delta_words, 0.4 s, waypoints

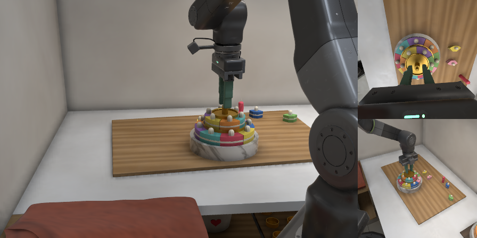R 121 323 1025, 0 100 0, -21 0 98, 26. Base. Camera 462, 0 34 94, 100 0 0

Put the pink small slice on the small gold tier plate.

R right 2 up 38 away 31 tipaway 0 B500500500
